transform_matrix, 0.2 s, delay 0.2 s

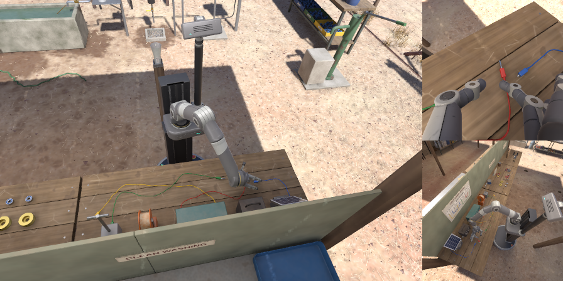R 515 289 87, -42 42 -80, 72 69 -1, 27, tips 0 -26 176, 30 124 157, 0 24 178, -30 123 159. Camera 1230 -258 1554, -57 24 -79, 32 94 6
matrix: -0.553 0.720 -0.419 0.515 0.583 0.694 0.424 0.289 0.596 -0.010 -0.803 0.087; gripper: 0.027; thumb: 0.000 -0.026 0.176; index: 0.030 0.124 0.157; middle: 0.000 0.024 0.178; ring: -0.030 0.123 0.159

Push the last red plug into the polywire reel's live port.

matrix: -0.599 0.668 -0.441 0.524 0.541 0.744 0.392 0.342 0.590 -0.004 -0.807 0.066; gripper: 0.028; thumb: 0.000 -0.026 0.175; index: 0.030 0.124 0.158; ring: -0.030 0.125 0.157
